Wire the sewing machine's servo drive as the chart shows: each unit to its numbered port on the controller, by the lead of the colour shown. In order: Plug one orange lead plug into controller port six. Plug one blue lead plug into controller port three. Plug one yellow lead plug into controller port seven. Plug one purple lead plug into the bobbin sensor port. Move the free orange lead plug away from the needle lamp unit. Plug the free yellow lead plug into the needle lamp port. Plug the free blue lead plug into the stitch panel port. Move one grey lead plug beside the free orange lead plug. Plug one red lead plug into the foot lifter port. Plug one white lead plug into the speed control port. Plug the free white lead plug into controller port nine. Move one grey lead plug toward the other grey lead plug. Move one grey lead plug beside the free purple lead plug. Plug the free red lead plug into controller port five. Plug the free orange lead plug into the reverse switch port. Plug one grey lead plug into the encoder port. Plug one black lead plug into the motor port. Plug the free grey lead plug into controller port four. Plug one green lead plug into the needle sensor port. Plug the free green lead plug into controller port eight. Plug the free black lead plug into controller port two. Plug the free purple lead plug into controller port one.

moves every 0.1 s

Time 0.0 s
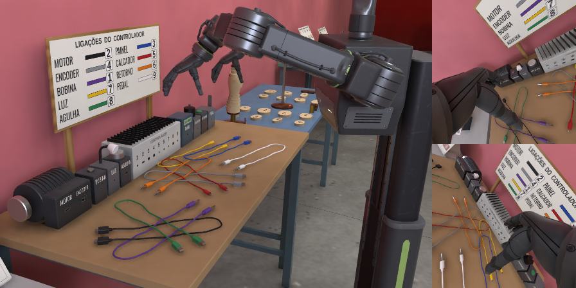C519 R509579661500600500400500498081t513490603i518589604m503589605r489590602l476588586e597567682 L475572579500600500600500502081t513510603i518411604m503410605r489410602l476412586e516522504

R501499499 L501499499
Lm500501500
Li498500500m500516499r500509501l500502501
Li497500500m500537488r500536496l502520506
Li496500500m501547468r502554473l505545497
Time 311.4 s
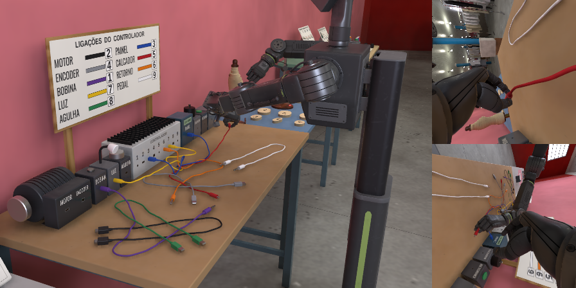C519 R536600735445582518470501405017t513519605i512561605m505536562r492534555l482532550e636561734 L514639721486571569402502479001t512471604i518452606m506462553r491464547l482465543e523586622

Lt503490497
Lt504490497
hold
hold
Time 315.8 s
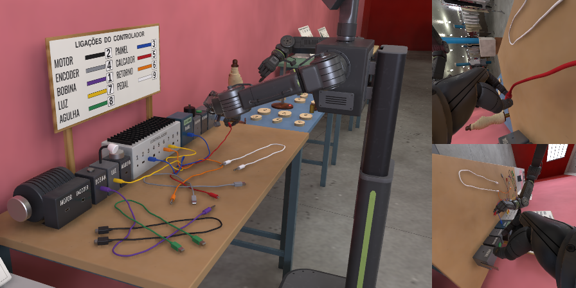C519 R551600773445582517470500404017t513519605i512561605m505536562r492534555l482532550e652561774 L515639721485571569402501478003t513473604i514452606m506462553r491464547l481464543e514588618

L495500486 B500489500
L496499487 B500490500
L496499487 B500491500
L497499489 B500492500
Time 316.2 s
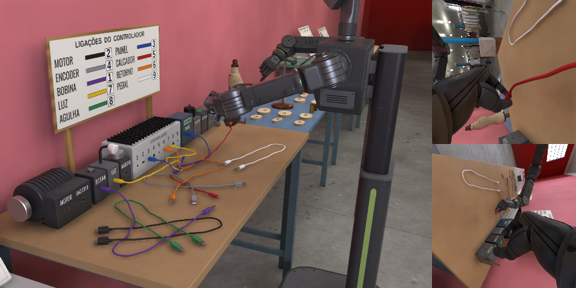C519 R553600778445582517470500404017t513519605i512561605m505536562r492534555l482532550e654561778 L515639721486571569402501478002t512472604i513451606m506462553r491464547l481464543e515589618

L497500491 B500494500
L498499492 B500495500
L498499494 B500496500
L499499495
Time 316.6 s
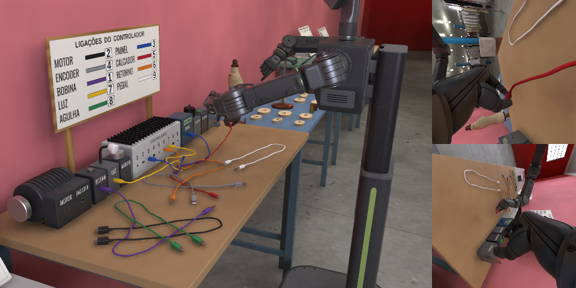C519 R554600780445582517470500404017t513519605i512561605m505536562r492534555l482532550e655561780 L514639721486571569402502478002t512472604i513451606m506462553r491464547l481464543e516589618

B500499500
hold
hold
L501499500
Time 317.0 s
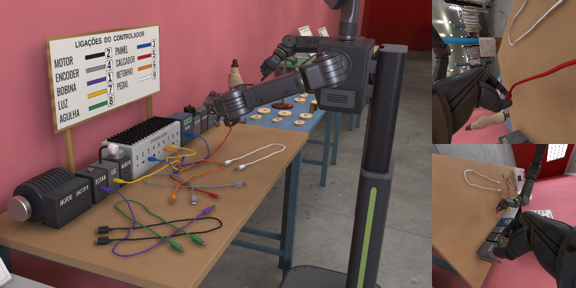C519 R554600781445582517470500404017t513519605i512561605m505536562r492534555l482532550e655561780 L514639721486571569402502478002t512472604i513451606m506462553r491464547l481464543e516589618

L503500508500496500500
L504500518500492500500
L507501531500486500500
L507502539500482500500t503488496i502512495
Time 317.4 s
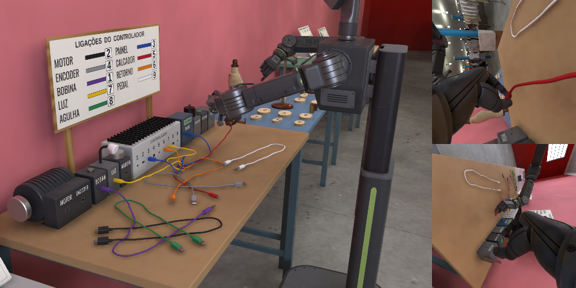C519 R554600780445582517470500404017t513519605i512561605m505536562r492534555l482532550e655561780 L515640728479571567405502469002t512472604i513451606m506462553r491464547l481464543e517589622

L503503534500478500500t503486495i502515494e501489525
L495502523501476501500t503483494i503516494e497482517
L489502509501475501500t503481493i503518493e493473510
L485503500501475501500t504479491i504520491e492463511
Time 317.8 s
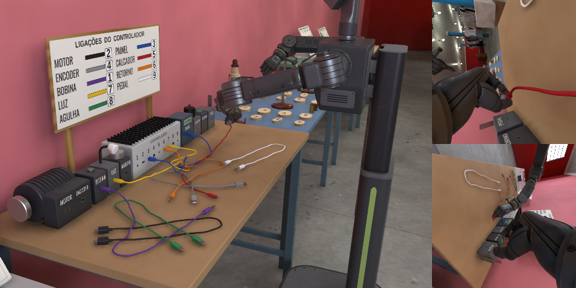C519 R554600781445582517470500404017t513519605i512561605m505536562r492534555l482532550e655561780 L513641735462571559417501444001t512471604i518452606m506462553r491464547l481464543e516584628

L485503496501476500500t504477490i502522489e493440525
L484504494501477499500i500522489e503423544
Re499500501 L478504494501477499500t507478491e513429552
L471505495500475501500e519450548
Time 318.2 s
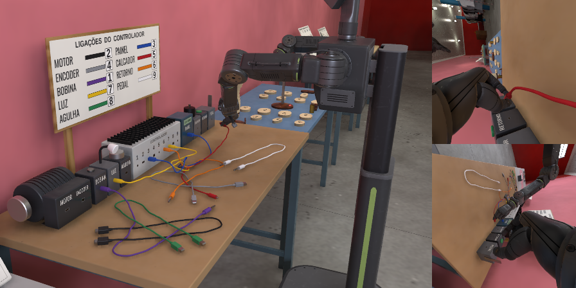C519 R554600781445582517470500404017t513519605i512561605m505536562r492534555l482532550e655560780 L507643734449571548434503425001t511471604i514452606m506462553r491464547l481464543e516563639

L467506498499475502500e519475539
L468507500499475502500e517491531
L474507502499480501500i504521490e513501523
L482506502500485501500e508506513
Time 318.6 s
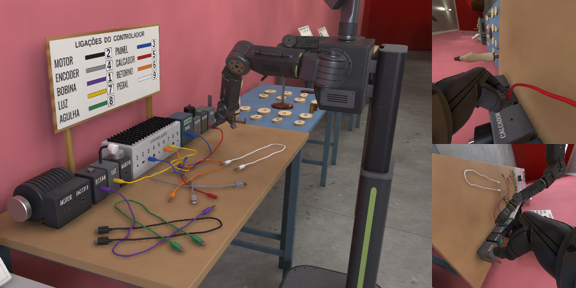C519 R554600781445582517470500404017t513519605i512561605m505536562r492534555l482532550e655561780 L497645734438571534453502412002t514472604i513452606m506462553r491464547l481464543e521557650

L490504501500491500500e504507507
L496502500500495500500e501507503
L498501499500497500500t501483493i502515494e500506501
Lt500489496i501509497e499506499
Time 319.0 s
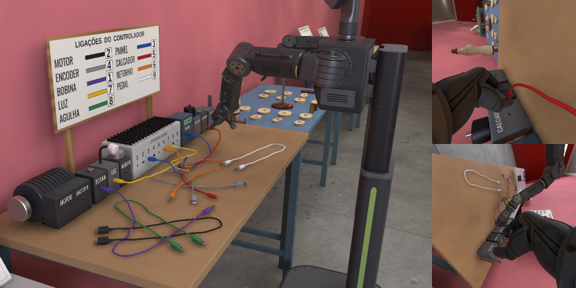C519 R554600781445582517470500404017t513519605i512561605m505536562r492534555l482532550e655560780 L494646734435571529461502408002t515472604i513452606m506462553r491464547l481464543e522559651

hold
hold
hold
hold
hold
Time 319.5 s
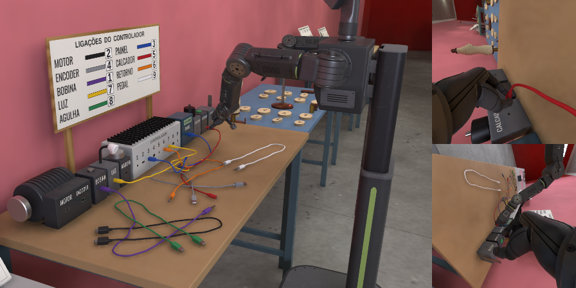C519 R554600781445582517470500404017t513519605i512561605m505536562r492534555l482532550e655561780 L494646734435571529461502408002t514472604i513452606m506462553r491464547l481464543e521560650

L501499499
L501499500
hold
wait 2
L493501500499500498500e497511494
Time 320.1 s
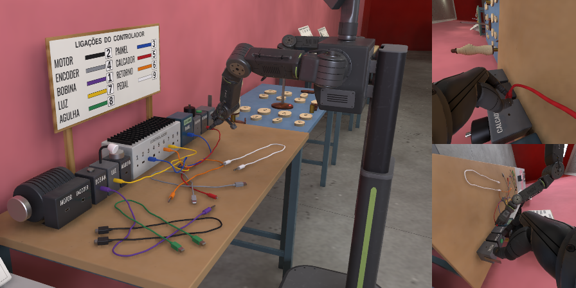C519 R554600781445582517470500404017t513519605i512561605m505536562r492534555l482532550e655561780 L494646734435571529461502408002t514472604i513452606m506462553r491464547l481464543e521560651

L486502501498500496500e495517490
L481503501498500495500t500489496e495521489
L481503500498501495500t499487495i502513495e496522492
L486502499t500484494i503515494
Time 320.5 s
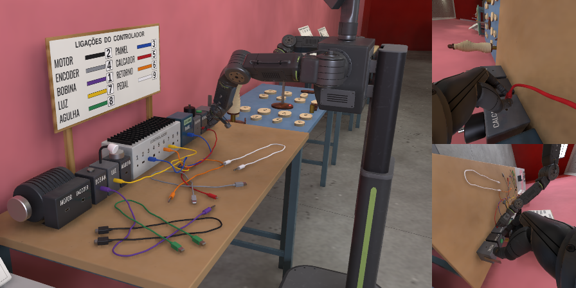C519 R554600781445582517470500404017t513519605i512561605m505536562r492534555l482532550e655560780 L489648735439575527461501408002t513472604i513452606m506462553r491464547l481464543e520565648

Lt501482494i503517493
Lt502480493i503519492
Lt502487496i502512496
Lt502489497i501510497
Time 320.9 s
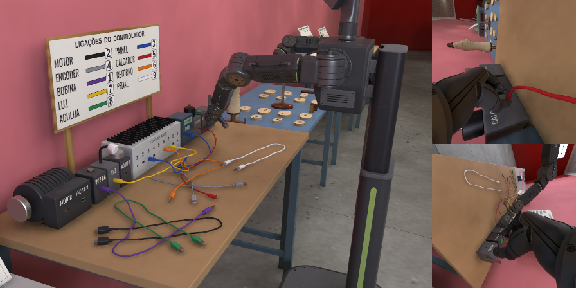C519 R554600781445582517470500404017t513519605i512561605m505536562r492534555l482532550e655561780 L487648735440575527461501408002t511471604i515452606m506462553r491464547l481464543e519567647

hold
Lt503490497i500511496
hold
hold
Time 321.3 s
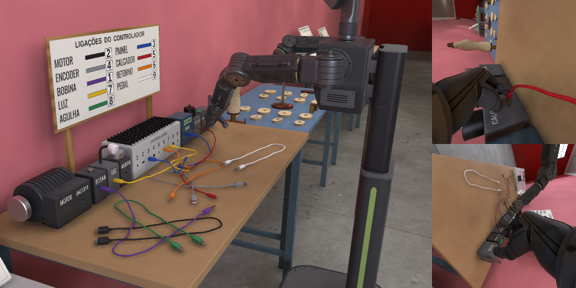C519 R554600781445582517470500404017t513519605i512561605m505536562r492534555l482532550e655561780 L487648735440575527461502408002t512472604i513452606m506462553r491464547l481464543e519567647

hold
hold
hold
hold
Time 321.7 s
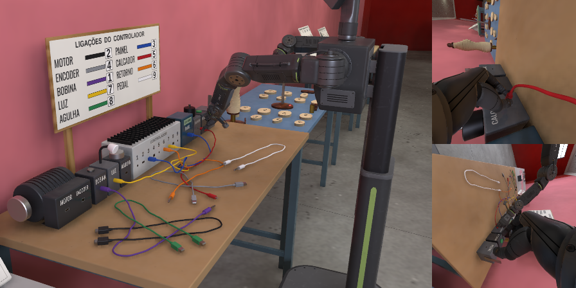C519 R554600781445582517470500404017t513519605i512561605m505536562r492534555l482532550e655561780 L487648735440575527461502408002t513472604i513452606m506462553r491464547l481464543e519567647

hold
hold
hold
hold
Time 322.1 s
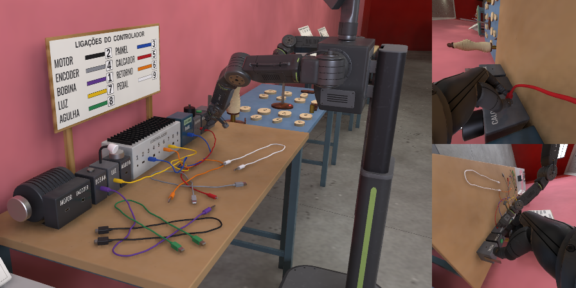C519 R554600781445582517470500404017t513519605i512561605m505536562r492534555l482532550e655561780 L487648735440575527461502408002t513472604i513452606m506462553r491464547l481464543e519567647

hold
hold
hold
hold
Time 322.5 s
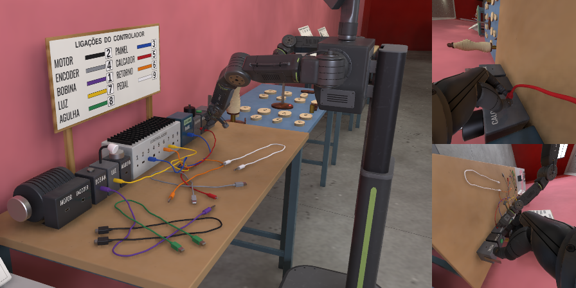C519 R554600781445582517470500404017t513519605i512561605m505536562r492534555l482532550e655561780 L487648735440575527461502408002t513472604i513452606m506462553r491464547l481464543e519567647

hold
hold
hold
hold
hold
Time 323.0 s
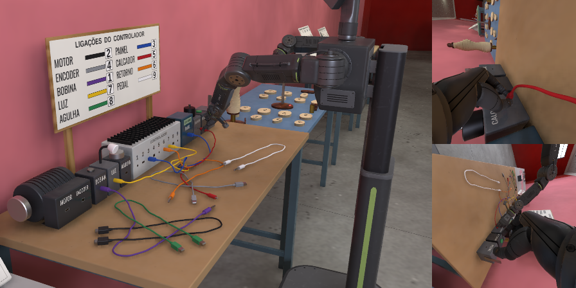C519 R554600781445582517470500404017t513519605i512561605m505536562r492534555l482532550e655561780 L487648735440575527461502408002t513472604i513452606m506462553r491464547l481464543e519567647

hold
hold
hold
hold
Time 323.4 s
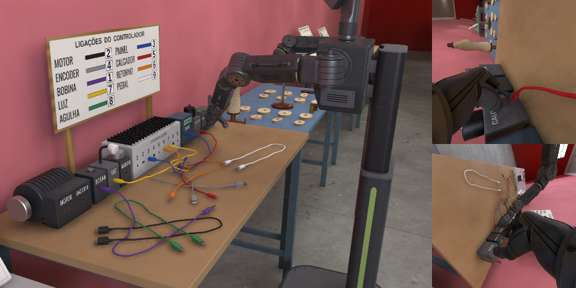C519 R554600781445582517470500404017t513519605i512561605m505536562r492534555l482532550e655561780 L487648735440575527461502408000t514467603i514458604m506462553r491464547l481464543e519567647

Lt500493498i501509497
Lt500493498i501509497
Lt499503501i500498501m500501510r500502509l501503508
Lt500499502i500500501
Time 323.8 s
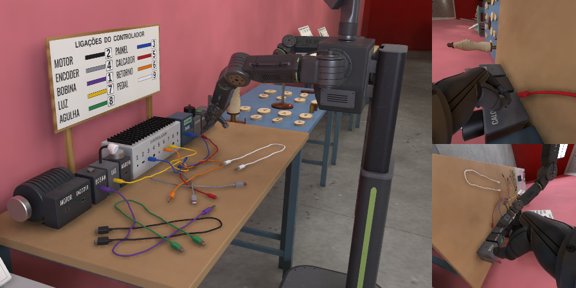C519 R554600781445582517470500404017t513519605i512561605m505536562r492534555l482532550e655561780 L487648735440575527461502408000t513468604i514457605m506464558r491466551l482467546e520567647

hold
Lt500496500l500500502
Lt500495498i501505498
Lt501486495i502514495m500500498r500500498l500500498
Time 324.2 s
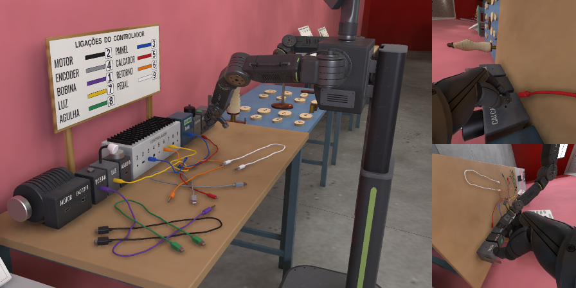C519 R554600781445582517470500404017t513519605i512561605m505536562r492534555l482532550e655561780 L487648735440575527461502408000t513466605i514458605m506463562r491466556l482467550e520567647

L500500499t502479491i504521490m500500497l501500498
L501499499t503477489i503522488r500500497
Lt503479490m500500497l501499498
Lt505484493i502516492m500500497r500500498l501500498
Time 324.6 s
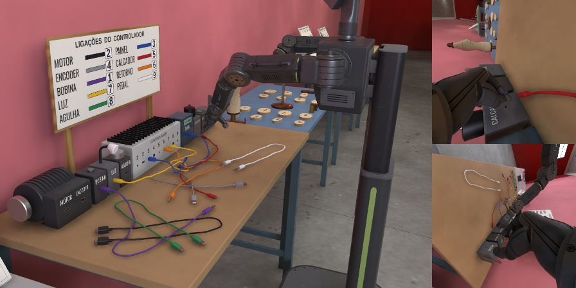C519 R554600781445582517470500404017t513519605i512561605m505536562r492534555l482532550e655561780 L487648735440575527461502408000t508457601i516469601m506463559r491466553l483467548e520567647

Lt508485493i503513492r500500498
Lt507487494i502510494m500500497r500500498l500500498
Lt507488494i502510494m500500498
Lt506497499i500499500m500501500r500499500l500499500
Lt505514503i498483504m500500502r500500503l500500501
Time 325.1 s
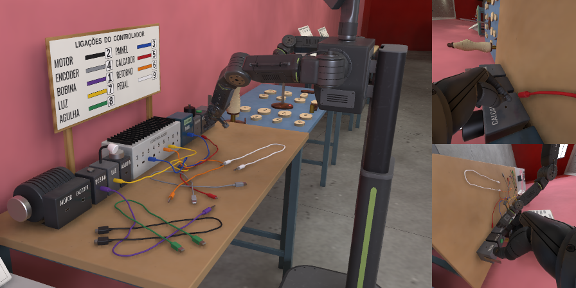C519 R554600781445582517470500404017t513519605i512561605m505536562r492534555l482532550e655561780 L487648735440575527461502408000t508457601i516468601m506463557r492466551l482467546e520567647

Lt505524504i497476504m500500506l500500504
Lt505524504i497474505r500500503
Lt505521504i497476505r500500502
Lr500500502
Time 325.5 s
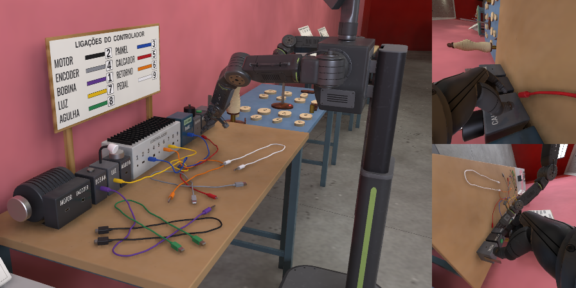C519 R554600781445582517470500404017t513519605i512561605m505536562r492534555l482532550e655561780 L487648735440575527461502408015t512480604i513442605m506463562r492466554l482467549e520567647

hold
hold
hold
L501498498
L502494498
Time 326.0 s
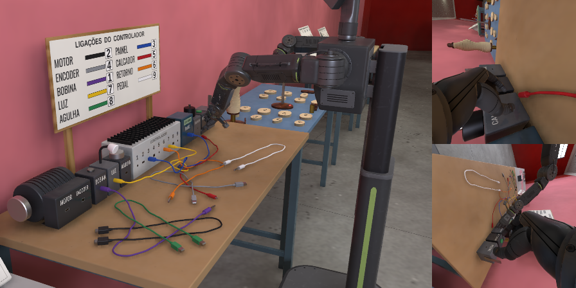C519 R554600781445582517470500404017t513519605i512561605m505536562r492534555l482532550e655561780 L488648735440575527461502408018t512482604i513440606m506463562r492466555l482467550e520567647

L505489496
L512480494
L521472490
L532465486
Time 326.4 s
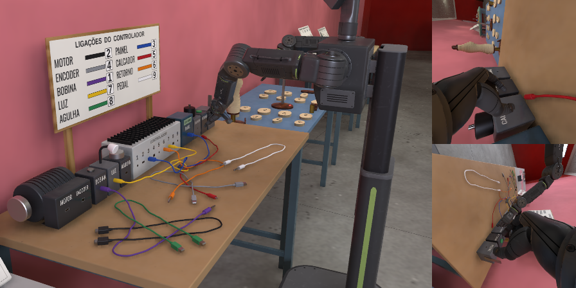C519 R554600781445582517470500404017t513519605i512561605m505536562r492534555l482532550e655561780 L492641733440575527461502408018t512482604i513440606m506463562r492466555l482467550e519559646

R499500497 L539462480
R493504492500503501500 L539462473500501499500
R484511484501506502500 L533464466
R471519473501511502500 L519470455
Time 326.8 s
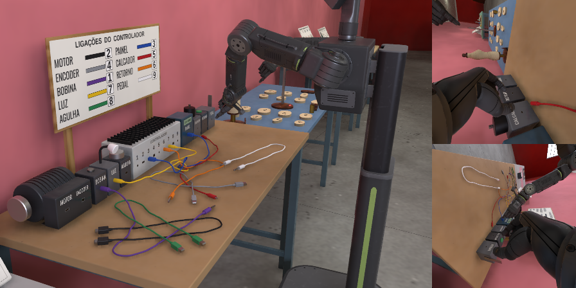C519 R552602779445582519468500405017t513519605i512561605m505536562r492534555l482532550e654561781 L503631727440575528460502408018t512482604i513440606m506463562r492466555l482467550e522539646

R461526464502515503500 L505476445499500499500e493468458
R454531459502517504500 L495481438498500498500e486479442
R452532456502517505500 L490482434498501498500e484487431
R451531455502517506500 L488483433e486494422
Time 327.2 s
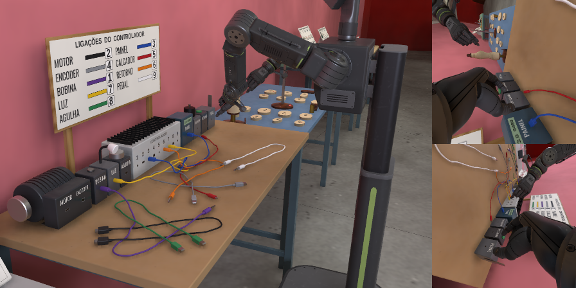C519 R536613767448579532449502414017t513519605i512561605m505536562r492534555l482532550e643562784 L503623705441576527460501409018t512482604i513440606m506463562r492466555l482467550e519530629

R452531453502517506500 L488483433499502498500e490500416
R451531452502517506500 L487484433e496505413
R450531453502517506500 L487486439500502498500e502510418
R449531454502518506500 L490491457
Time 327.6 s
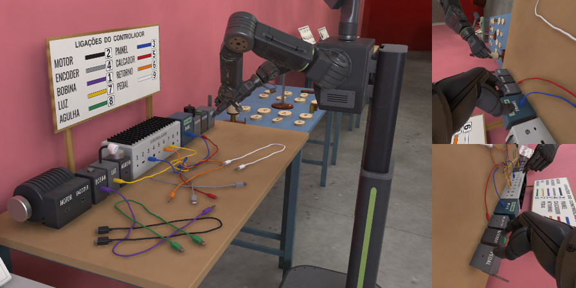C519 R520624752452576544434501425017t513519605i512561605m505536562r492534555l482532550e622568785 L499618684443577528458502409018t512482604i513440606m506463562r492466555l482467550e517531601

R453529458502517506500 L494495477
R467520470501513505500
hold
hold
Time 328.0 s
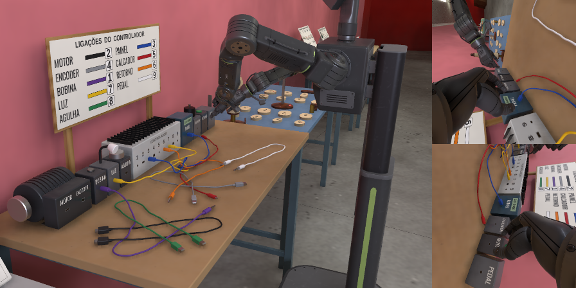C519 R510630743455574551424499435017t513519605i512561605m505536562r492534555l482532550e606579780 L497617681444578528457502410018t512482604i513440606m506463562r492466555l482467550e518532594

hold
hold
hold
hold
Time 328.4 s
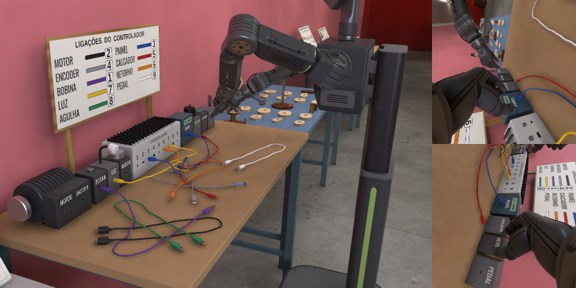C519 R510630743455573551424499435017t513519605i512561605m505536562r492534555l482532550e605580779 L498617681444578528457502410018t512482604i513440606m506463562r492466555l482467550e518532594

hold
R501500501 L501500500
hold
hold
hold
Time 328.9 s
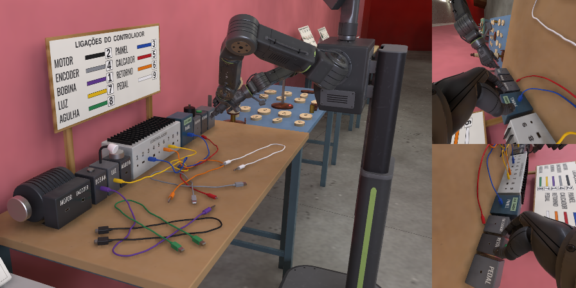C519 R510630744455573551424499435017t513519605i512561605m505536562r492534555l482532550e605580779 L497617681444578528457502410018t512482604i513440606m506463562r492466555l482467550e518532594

hold
L501499500
L504499503501501499500
L509499507503503497500
L516499513505505495500
L522499519507507493500
